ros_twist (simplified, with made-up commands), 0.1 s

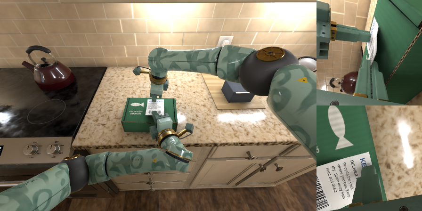R 585 19 90, 15 13 -98, 99 -3 14, 0. L 486 14 93, 92 32 -20, -21 -1 -98, 0. Base. Head 0 46. Camera 130 0 512, 70 0 -72, 0 -100 0

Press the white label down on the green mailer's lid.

right_twist: {linear: {x: 0.000, y: 0.000, z: 0.000}, angular: {x: 0.00, y: 0.00, z: 0.00}}
right_gripper: {position: 0.000}
left_twist: {linear: {x: 0.000, y: 0.000, z: 0.000}, angular: {x: 0.00, y: 0.00, z: 0.00}}
left_gripper: {position: 0.000}
cmd_vel: {linear: {x: 0.000, y: 0.000}, angular: {z: 0.00}}
head: {pan: 0.00, tilt: 0.00}
